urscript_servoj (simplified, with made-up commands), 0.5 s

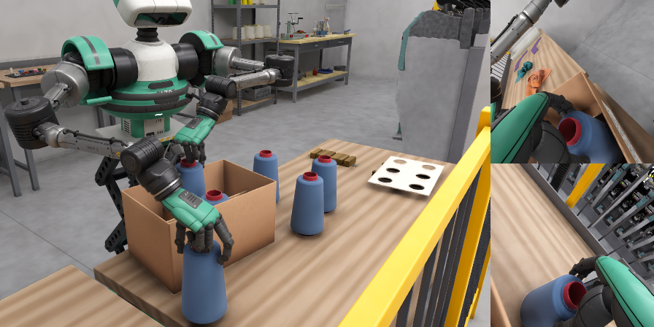R joints 76 49 -70 70 83 -53 -11, 648 -276 151, 0 0 -100, 88 48 0, 74, tips 15 1 125, 24 92 126, 6 87 126, -11 40 66, -21 39 60. L joints 93 21 -89 101 92 -54 -9, 401 -126 211, 0 0 -100, -5 100 0, 67, tips 15 -6 125, 24 -88 126, 6 -88 125, -10 -43 56, -22 -42 50. Torso joints 263. Base. Camera 1183 -674 597, -67 64 -37, 69 72 0
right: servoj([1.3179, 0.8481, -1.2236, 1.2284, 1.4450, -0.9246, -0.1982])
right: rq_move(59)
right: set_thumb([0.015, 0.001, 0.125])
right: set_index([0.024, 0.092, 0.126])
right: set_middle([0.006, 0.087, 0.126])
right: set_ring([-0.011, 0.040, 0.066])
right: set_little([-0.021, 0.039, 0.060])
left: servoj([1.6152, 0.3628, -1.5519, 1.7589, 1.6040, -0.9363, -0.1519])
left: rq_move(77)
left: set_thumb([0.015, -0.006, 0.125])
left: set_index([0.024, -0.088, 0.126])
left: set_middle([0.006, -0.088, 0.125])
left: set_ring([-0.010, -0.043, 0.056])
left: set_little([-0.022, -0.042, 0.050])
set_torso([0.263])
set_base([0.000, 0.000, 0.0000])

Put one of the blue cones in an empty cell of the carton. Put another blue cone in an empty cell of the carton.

right: servoj([1.3182, 0.8499, -1.2234, 1.2310, 1.4448, -0.9254, -0.1967])
right: rq_move(114)
right: set_thumb([0.016, 0.031, 0.123])
right: set_index([0.023, 0.074, 0.125])
right: set_middle([0.006, 0.073, 0.123])
right: set_ring([-0.010, 0.040, 0.061])
right: set_little([-0.020, 0.039, 0.056])
left: servoj([1.5313, 0.3591, -1.6041, 1.7382, 1.5240, -0.8683, -0.1719])
left: rq_move(115)
left: set_thumb([0.016, -0.034, 0.122])
left: set_index([0.023, -0.073, 0.124])
left: set_middle([0.006, -0.074, 0.123])
set_base([0.000, 0.000, -0.0003])
